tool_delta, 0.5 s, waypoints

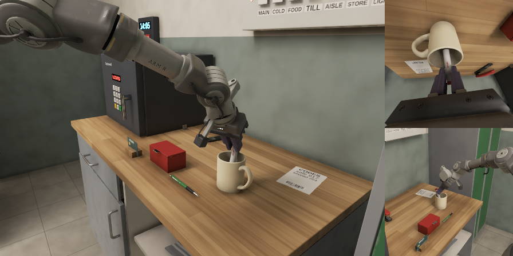R 119 273 658, 34 81 49, -82 0 57, 15. Camera 398, 0 32 95, 100 -1 0

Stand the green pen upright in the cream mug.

R504500504500500500515
